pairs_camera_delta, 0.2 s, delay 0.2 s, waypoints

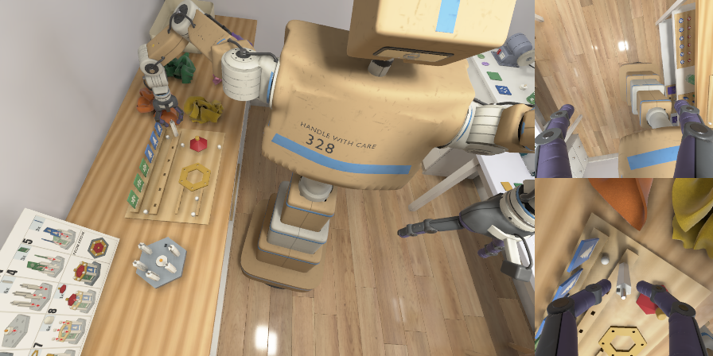R -409 -238 1098, -9 50 86, 89 -35 29, 32, tips 0 -25 146, 0 24 147. L 328 119 471, -8 50 86, -97 -24 4, 126, tips 0 75 146, 0 -74 147. Base. Camera 972, 8 -50 -86

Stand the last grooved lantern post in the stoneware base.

R: position x=+0 y=+1 z=-1 grip=-10 thumb thumb_x=+0 thumb_y=+5 thumb_z=+0 index index_x=+0 index_y=-5 index_z=+0 | L: position x=+0 y=+1 z=+0 rotation rx=+0.0 ry=-0.1 rz=+0.0 | base forward=+0 left=+0 turn_left=+0.0
